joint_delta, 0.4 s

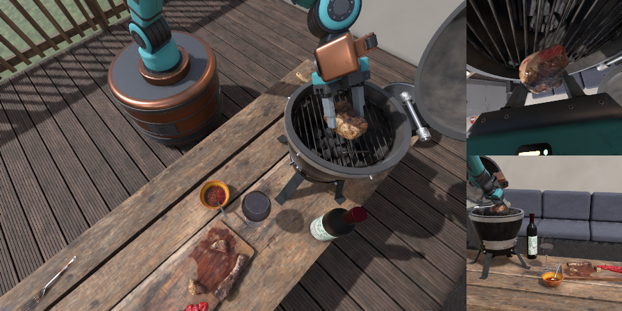R joints -10 20 102 -53 28 73, 936 73 374, 66 -26 -70, 36 93 0, 63. Camera 997 -310 794, -37 26 -89, 67 74 -6

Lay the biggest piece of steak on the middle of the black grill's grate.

R482522510445493574498
